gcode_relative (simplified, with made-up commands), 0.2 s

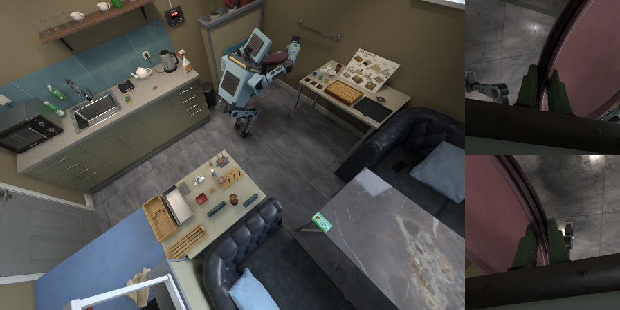R 618 -178 1023, -2 21 -98, 0 -98 -21, 15. L 613 147 909, -1 -78 -62, -1 -62 78, 15. Base. Camera -1014 -1372 2222, 24 44 -86, 78 -62 -10

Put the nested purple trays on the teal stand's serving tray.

T1 G91 G1 X0.0 Y0.0 Z0.0 A0.0 B0.0 C0.0 S0.0
T2 G91 G1 X0.0 Y0.0 Z0.0 A0.0 B0.0 C0.0 S0.0
M100 (base) 25.5 7.8 2.6
